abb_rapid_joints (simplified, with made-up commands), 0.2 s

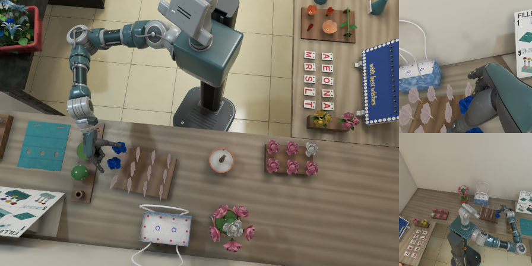R joints 54 65 -48 114 78 -49 59, 550 -133 225, 1 68 -73, 100 -3 -1, 72, tips 15 -12 123, 15 106 124, 6 43 74, -9 40 66, -22 39 60. Torso joints 693. Base. Camera 495 241 1238, -19 -11 -97, -49 87 0
MoveAbsJ [53.8,64.6,-48.2,113.5,78.3,-49.4,59.2], v10, fine, tool0;
g_MoveTo 71.6;
Set_thumb [15.2,-11.9,123.1];
Set_index [15.1,105.9,123.6];
Set_middle [6.4,43.4,74.4];
Set_ring [-9.5,40.0,66.3];
Set_little [-21.7,38.6,59.9];
Set_torso [693.3];
Set_base [0.0,0.0,0.0];

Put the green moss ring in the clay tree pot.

MoveAbsJ [51.4,69.5,-46.8,109.6,83.1,-47.8,51.7], v300, fine, tool0;
g_MoveTo 71.2;
Set_thumb [15.0,-12.0,123.3];
Set_index [15.2,105.8,123.7];
Set_middle [5.7,43.5,74.1];
Set_ring [-9.5,39.9,65.9];
Set_little [-21.5,38.6,60.0];
Set_base [0.1,0.0,0.0];
